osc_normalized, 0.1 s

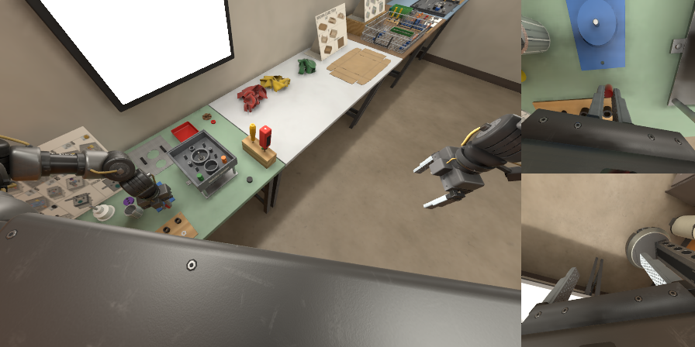R 419 -440 1128, 0 0 -100, -100 6 0, 110. L 327 452 876, 1 0 -100, 59 -81 0, 15. Base. Camera 118 10 1591, 51 7 -86, 15 -99 0

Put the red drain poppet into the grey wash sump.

[0.000, 0.000, 0.000, 0.000, 0.000, 0.000, -1.00, 0.080, -0.009, 0.119, 0.000, 0.000, 0.000, 1.00, 0.000, 0.000, 0.000]
